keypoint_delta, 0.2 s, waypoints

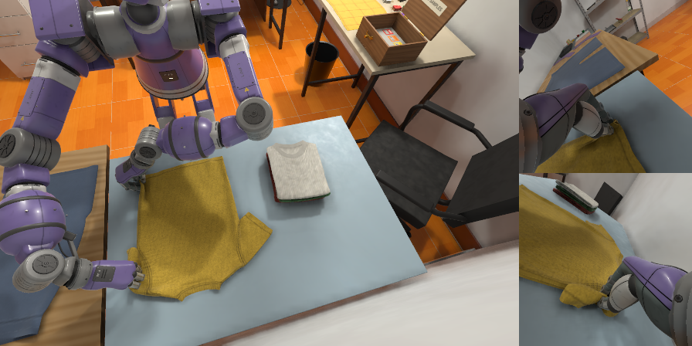R -315 738 78, 8 100 0, 100 -8 -1, 0, tips 15 35 125, 21 50 126, 4 48 126, -13 47 122. L -377 741 367, 0 100 1, 95 0 31, 0, tips 14 -37 126, 21 -51 126, 4 -51 126, -13 -47 122. Base. Camera 758, 3 88 48, 100 -4 0

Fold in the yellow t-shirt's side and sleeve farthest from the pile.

R502490500500500500500500500t501515495i499493498m501496498r500501500 L502493500499499500499499500t501484495i499510497m501503498r500500500 B499500500
